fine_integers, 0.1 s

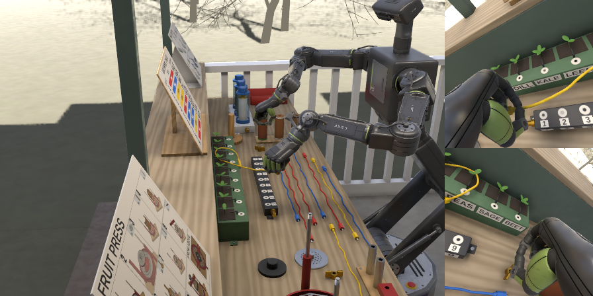R 545 -123 143, 3 0 -100, 97 -26 3, 0, tips 18 40 103, 20 51 104, 6 45 63, -10 43 56, -22 42 51. L 572 359 153, 6 -8 -100, -94 -33 -3, 0, tips 19 -39 107, 19 -52 108, 6 -45 62, -10 -43 55, -22 -42 50. Base. Camera 816 1809 886, -4 -92 -40, -100 5 -2
54455,-12254,14301,24726,19029,372,0,1816,4031,10333,1968,5148,10417,631,4531,6277,-1047,4329,5597,-2201,4173,5052,57177,35856,15258,25348,-18037,1456,0,1890,-3910,10656,1909,-5156,10806,645,-4503,6232,-1006,-4346,5530,-2221,-4242,5025,0,0,0

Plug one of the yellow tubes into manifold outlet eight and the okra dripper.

54001,-11425,12845,23228,19586,-986,0,2016,5431,9533,2268,3848,9717,631,4529,6286,-1067,4353,5590,-2146,4137,5051,55775,39416,12963,25134,-20009,-430,0,2081,-5862,9326,2309,-3356,9506,639,-4462,6196,-1056,-4321,5536,-2214,-4153,5025,-123,90,6
